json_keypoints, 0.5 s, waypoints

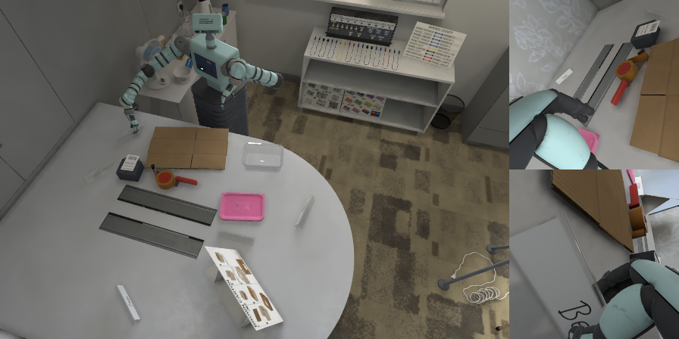R 639 -177 1072, 37 -9 -93, 24 97 0, 28, tips 13 16 104, 18 58 105, 4 56 105. L 326 421 1435, 0 0 -100, -100 0 0, 81, tips 13 10 103, 18 -89 104, 3 -90 105. Base. Camera 1323 1396 2758, -45 -36 -82, -61 79 -2
{"right": {"points": [595.5, -165.7, 1183.3, 633.6, -200.2, 1072.2, 645.4, -153.3, 1072.2], "thumb": [12.7, 16.1, 104.3], "index": [17.9, 57.7, 105.3], "middle": [3.6, 56.4, 104.6]}, "left": {"points": [326.2, 420.8, 1554.6, 276.1, 420.9, 1434.5, 376.7, 420.8, 1434.7], "thumb": [12.7, 10.3, 103.3], "index": [17.8, -89.0, 104.3], "middle": [3.5, -89.5, 105.3]}, "base": [0.0, 0.0, 0.000]}

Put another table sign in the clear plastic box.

{"right": {"points": [594.3, -164.9, 1238.3, 633.1, -192.7, 1127.0, 641.4, -161.1, 1126.7], "thumb": [13.8, 30.9, 101.4], "index": [17.7, 49.1, 102.6], "middle": [3.5, 52.5, 103.6]}, "left": {"points": [326.4, 423.0, 1552.8, 276.3, 423.1, 1432.7, 376.9, 423.0, 1432.9]}}
